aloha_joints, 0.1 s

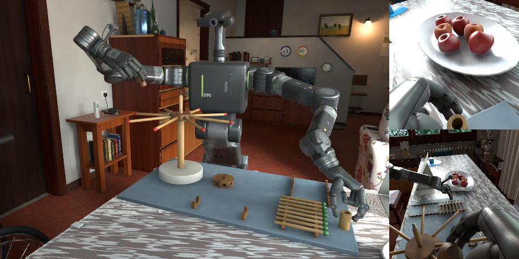R joints 99 44 -68 64 136 -94 -13, 489 -200 410, -51 39 -76, 53 84 8, 30, tips 15 25 125, 23 70 125, 6 69 125, -10 43 56, -22 42 51. L joints 75 52 -91 67 39 -61 124, 628 500 56, 42 -6 -91, -16 -99 -1, 32, tips 15 -23 125, 24 -70 126, 6 -70 125, -10 -40 66, -22 -39 59. Torso joints 271. Base. Camera 1423 279 476, -93 -27 -24, -28 96 1
[1.315, 0.913, -1.582, 1.173, 0.675, -1.072, 2.167, 0.33, 0.015, -0.023, 0.125, 0.024, -0.070, 0.126, 0.006, -0.070, 0.125, -0.010, -0.040, 0.066, -0.022, -0.039, 0.059, 1.721, 0.773, -1.191, 1.110, 2.374, -1.645, -0.223, 0.31, 0.015, 0.025, 0.125, 0.023, 0.070, 0.125, 0.006, 0.069, 0.125, -0.010, 0.043, 0.056, -0.022, 0.042, 0.051, 0.271, 0.000, 0.000, 0.000]

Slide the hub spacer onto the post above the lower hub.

[1.315, 0.913, -1.582, 1.173, 0.675, -1.072, 2.167, 0.23, 0.015, -0.028, 0.125, 0.024, -0.064, 0.126, 0.006, -0.065, 0.125, -0.010, -0.040, 0.066, -0.021, -0.040, 0.059, 1.721, 0.773, -1.191, 1.110, 2.374, -1.645, -0.223, 0.16, 0.016, 0.036, 0.122, 0.023, 0.064, 0.124, 0.006, 0.063, 0.123, -0.010, 0.043, 0.056, -0.022, 0.042, 0.051, 0.271, 0.000, 0.000, 0.000]
